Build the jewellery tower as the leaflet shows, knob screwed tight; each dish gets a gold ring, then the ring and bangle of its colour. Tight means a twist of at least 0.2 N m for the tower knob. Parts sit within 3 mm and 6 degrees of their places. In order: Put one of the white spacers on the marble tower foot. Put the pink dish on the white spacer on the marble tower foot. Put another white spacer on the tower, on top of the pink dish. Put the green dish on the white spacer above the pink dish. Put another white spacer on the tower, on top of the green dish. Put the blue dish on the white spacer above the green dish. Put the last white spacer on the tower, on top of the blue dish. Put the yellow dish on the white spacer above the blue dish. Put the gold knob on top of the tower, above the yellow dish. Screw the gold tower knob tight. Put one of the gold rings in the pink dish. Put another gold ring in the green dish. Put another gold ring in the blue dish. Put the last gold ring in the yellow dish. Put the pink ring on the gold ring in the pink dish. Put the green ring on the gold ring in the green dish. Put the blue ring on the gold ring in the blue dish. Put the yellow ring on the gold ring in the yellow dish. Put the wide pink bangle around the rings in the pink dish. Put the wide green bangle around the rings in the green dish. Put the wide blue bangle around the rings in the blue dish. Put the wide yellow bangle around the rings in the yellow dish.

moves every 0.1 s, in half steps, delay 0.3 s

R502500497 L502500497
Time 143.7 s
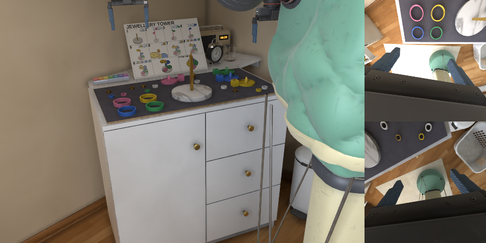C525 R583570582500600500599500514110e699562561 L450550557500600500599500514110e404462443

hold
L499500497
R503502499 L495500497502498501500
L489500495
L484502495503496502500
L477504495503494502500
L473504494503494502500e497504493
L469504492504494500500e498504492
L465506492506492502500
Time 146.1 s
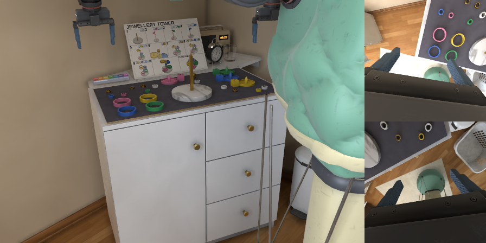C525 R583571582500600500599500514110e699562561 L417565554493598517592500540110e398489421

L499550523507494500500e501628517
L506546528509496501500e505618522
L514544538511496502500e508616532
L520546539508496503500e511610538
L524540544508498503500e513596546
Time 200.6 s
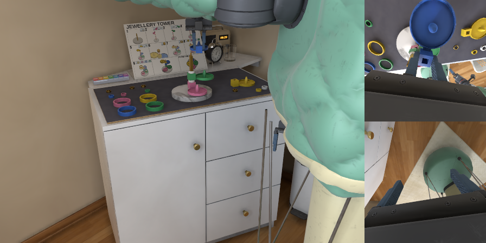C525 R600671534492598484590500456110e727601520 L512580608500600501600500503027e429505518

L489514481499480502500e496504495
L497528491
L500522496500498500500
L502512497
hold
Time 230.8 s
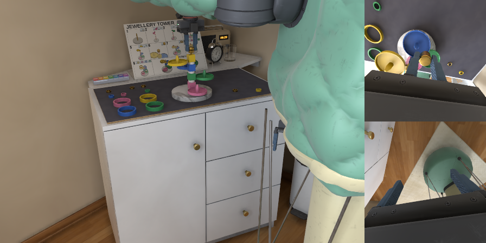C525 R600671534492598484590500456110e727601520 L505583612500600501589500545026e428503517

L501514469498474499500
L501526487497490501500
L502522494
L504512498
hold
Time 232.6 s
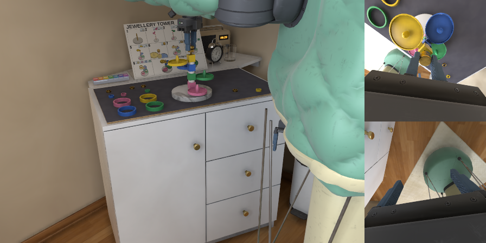C525 R600671534492598484590500456110e727601520 L504580598500600500564500577026e421501506

L502504497500572500500
L502504497500578500500
L501504498500578500500
L501504498500578500500
L502502497499580502500
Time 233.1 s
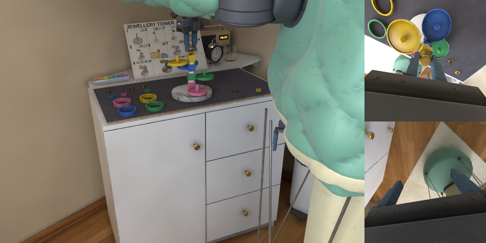C525 R600671534492598484590500456110e727601520 L505581597500600500583500556026e420502506

L502502497500582500500
L502500497500582500500
L502502497500578500500
L502502497500580500500
L502502497502580501500
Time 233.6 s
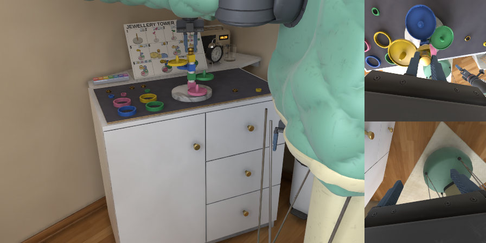C525 R600671534492598484590500456110e727601520 L505582598501600500599499488026e420505506

L502502497502580501500
L502502497499580502500
L500504496499582502500
L502502497500582500500
L502502497500580500500
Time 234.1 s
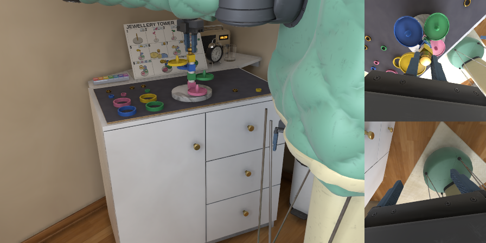C525 R600671534492598484590500456110e727600520 L505582598501600501568500427026e419507505

L502502497500580500500
L502504497500580500500
L502504497500580500500
L502502497500580500500
L502502497502582501500
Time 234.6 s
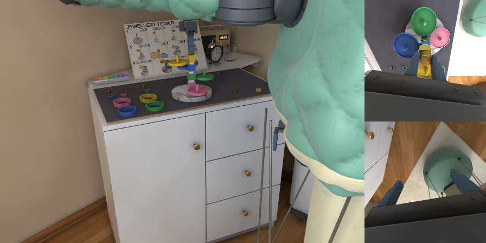C525 R600671534492598484590500456110e727601520 L505582597501600500503500400026e419509505

L502502497502580501500
L502502497500580500500
L502502497500578500500
L502502497500580500500
L502502497500580500500
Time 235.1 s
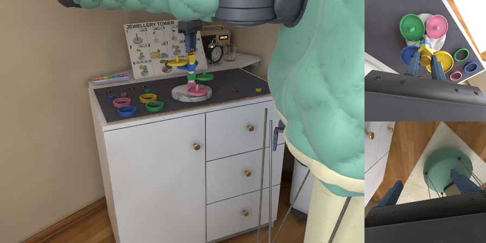C525 R600671534492598484590500456110e727601520 L505582597500600500431500428026e419511505

L502502497500582500500
L502502497500580500500
L502502497500580500500
L502502497500582500500
L502502497500568500500
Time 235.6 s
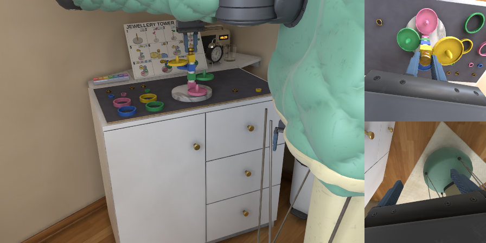C525 R600671534492598484590500456110e727601520 L504582597500600500400500491026e419513505

L502502497500540500500
hold
hold
L501500498500500500500
hold
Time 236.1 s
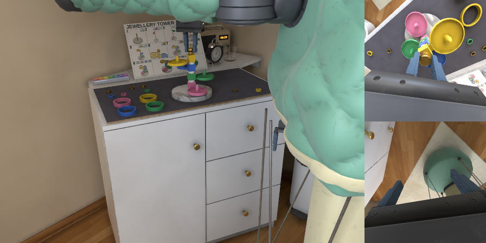C525 R600671534492598484590500456110e727601520 L504582597500600500409500542026e419514505

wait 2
L502500497500500500510
L502502497
L502502497499490502500
L502500497501452503500
L504498498502410501500e505502508
L501500498501388498500
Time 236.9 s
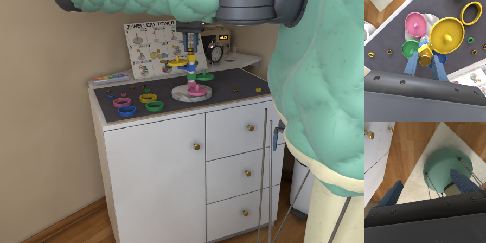C525 R600671534492598484590500456110e727601520 L504582597500600500410500544036e419514505

L501500498500382500500e505502508
L501500498500384500500
L504498498500384500500e508500513
L502502497500382500500
L503500499500384500500
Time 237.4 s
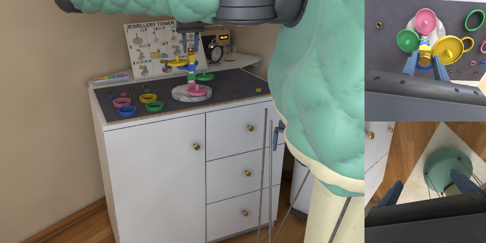C525 R600671534492598484590500456110e727601521 L504582597500600500404500471036e419515505

L501500498500386500500e506506509
L501500498500384500500
Re496498502 L502500497500382500500e506500509
L504502498500384500500
L503498499500384500500e508498513
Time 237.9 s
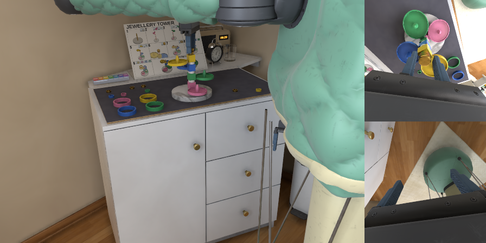C525 R600671534492598484590500456110e727601521 L504582597500600500475500403036e419516505

L503500499500382500500
L501500498500382500500
L502500497500384500500e506506509
L502500497500382500500
L502500497500382500500e505500508
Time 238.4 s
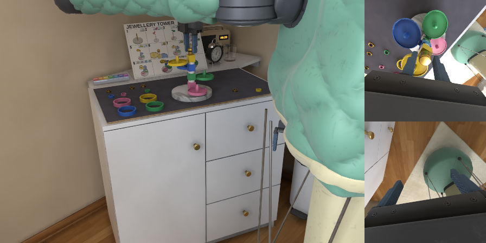C525 R600671534492598484590500456110e727601520 L505582597500600500572500430036e419516505

L501502498500382500500
L503500499500384500500
L503500499500382500500e505502508
L501500498500384500500
L501500498500382500500
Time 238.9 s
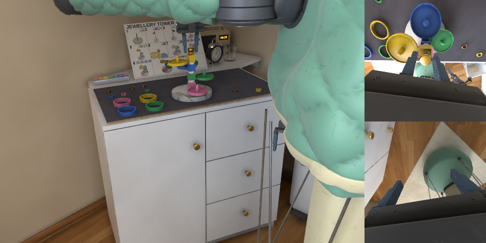C525 R600671534492598484590500456110e727601520 L504582597500600500597500526036e419516505

L502502497500382500500e506508509
L504500498500384500500
L503498499500390500477e505500508
L501500498500426500500
L501500498502464501500
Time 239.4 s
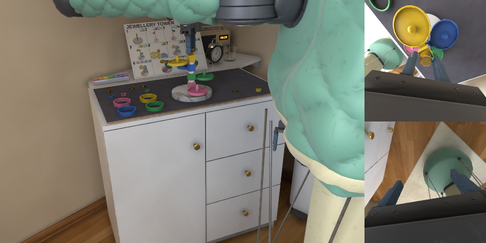C525 R600671534492598484590500456110e727601520 L504583597500600500527500596036e419518505

hold
L502500497500498500500
hold
hold
hold
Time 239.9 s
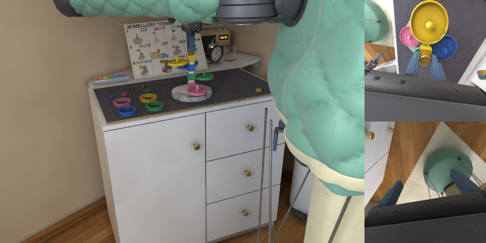C525 R600671534492598484590500456110e727600520 L504582597500600500471500596025e419518505

hold
L502500497500548500500
L502500497500594500500e505498508
L502500497500616500500
L502500497500618500500e505496508
L502500497500618500500
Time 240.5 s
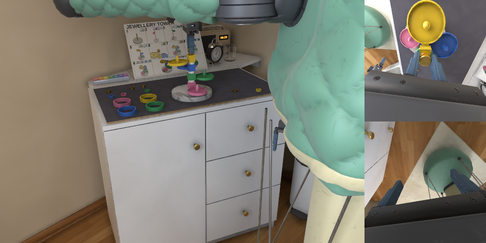C525 R600671534492598484590500456110e727600520 L504582597500600500491500600025e419518505

L502500497500620500500e505498508
L502500497500620500500
L502500497500620500500e505498508
L503500495500620500500
L503500495500620500500e505498508
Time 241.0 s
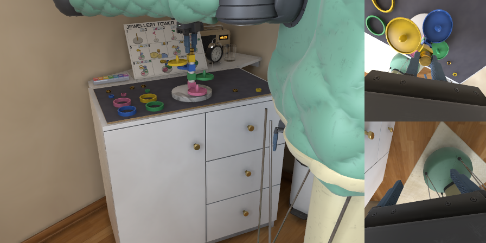C525 R600671534492598484590500456110e727601520 L504582597500600500581500559025e419517505

L503500495500618500500
L503500495500620500500e505498508
L502500497500616500500
L502500497500618500500e508496513
L502500497500620500500
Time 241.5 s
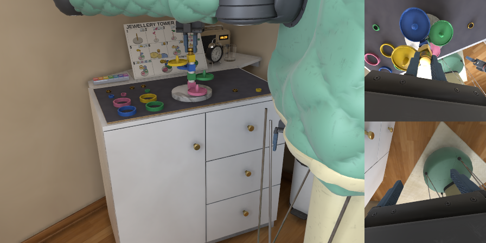C525 R600671534492598484590500456110e727601520 L505582597500600500591500459025e419516505

L502500497500618500500e508496513
L502500497500618500500
L502500497500616500500
L502500497500586500500e508498513
L502500497500558500500
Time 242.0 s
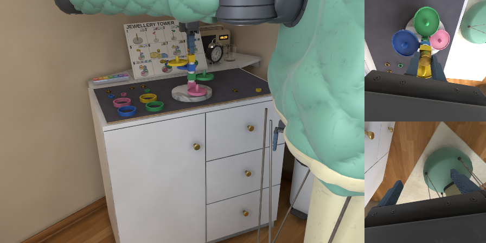C525 R600671534492598484590500456110e727601520 L505583597500600500501500400025e419515505

L502500497500542500500
L502500497500540500500
L502500497500540500500
L502500497500544500500
L502500497502568501500e505494508
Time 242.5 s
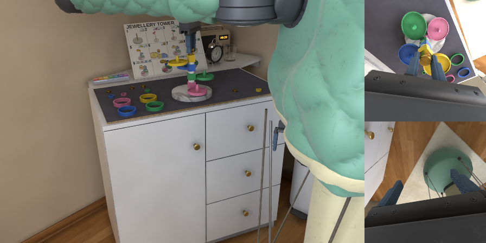C525 R600671534492598484590500456110e727601520 L505583597500600499451500413025e419515505

L502500497502596501500
L502500497500614500500
L502500497500616500500e505500508
L502500497500616500500
L502500497500614500510
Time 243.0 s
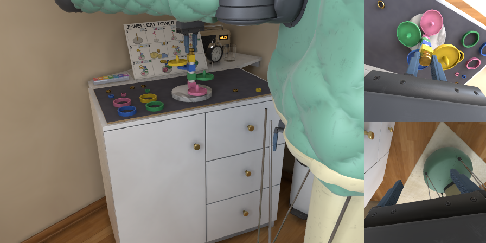C525 R600671534492598484590500456110e727601520 L505583597500600500410500457025e419514505

L502500497500578500500
L502500497500536500500
L501500498500510500500
hold
L503500499500504500500e508496513
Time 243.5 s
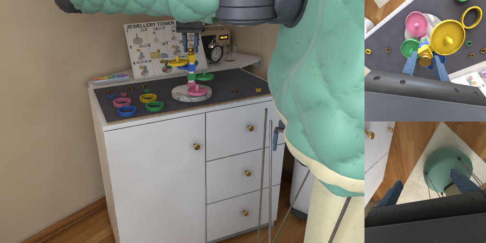C525 R600671534492598484590500456110e727601520 L504583597500600500408500539035e419515505

Le508494513
hold
hold
hold
hold
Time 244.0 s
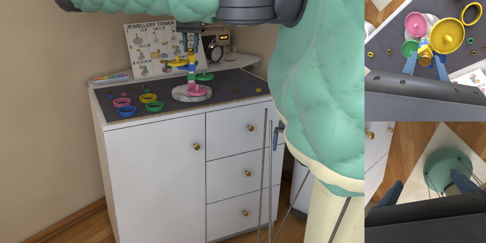C525 R600671534492598484590500456110e727601520 L504583597500600500409500543035e419514505

L502500497
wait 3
L501498498502456501500
L501498498502410501500
L503498499500386500500e508502513
L503500499500382500500
L503500499500384500500e508500513
